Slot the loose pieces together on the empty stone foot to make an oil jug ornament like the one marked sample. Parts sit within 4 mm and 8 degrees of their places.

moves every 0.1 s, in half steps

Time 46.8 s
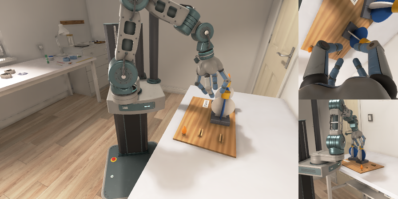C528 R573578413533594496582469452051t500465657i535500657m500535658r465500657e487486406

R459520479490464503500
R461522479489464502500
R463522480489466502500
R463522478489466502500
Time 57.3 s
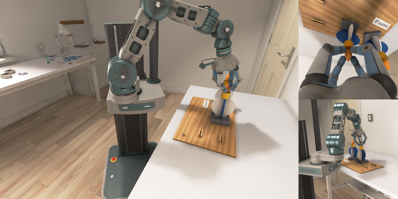C528 R592577420529596498573479566028t500477657i523500658m500524657r477500658e505493410

hold
Ri501500500
R500498500
R500494500
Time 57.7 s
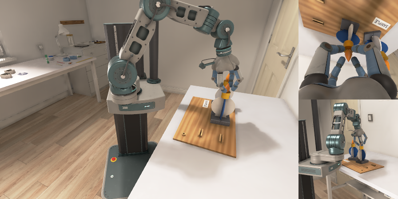C528 R592577420529596498573479566034t500473657i527500658m500527657r473500658e505493410

R500488500
R500482500
R498472499
R497458501
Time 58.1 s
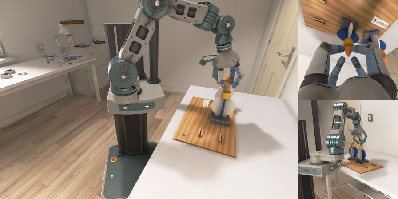C528 R592572420529596498573479565034t500473657i527500658m500527657r473500658e505492410

R491440501
R482426502
R474422501
R467430503
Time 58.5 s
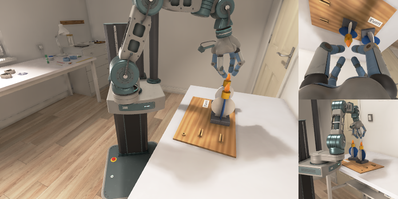C528 R588557421530595498573479565034t500473657i527500658m500527657r473500658e499489409

R469444503
R476456502
R487470501
R495486502
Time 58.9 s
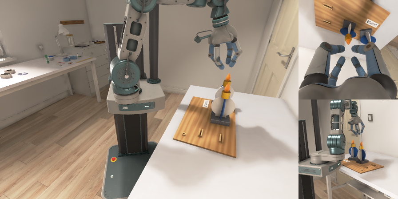C528 R584548421530595498572479566034t500473657i527500658m500527657r473500658e494487408

hold
hold
hold
hold
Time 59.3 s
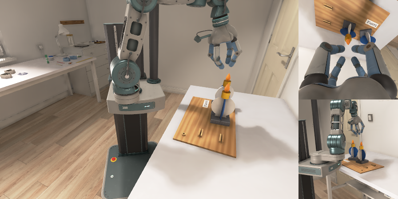C528 R584548421529596498573479566034t500473657i527500658m500527657r473500658e494487408

hold
hold
hold
hold
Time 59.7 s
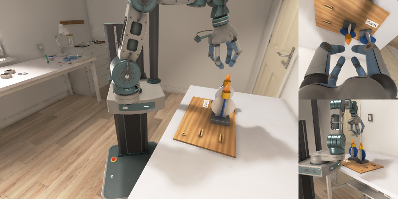C528 R584548421529596498573479566034t500473657i527500658m500527657r473500658e494487408

done
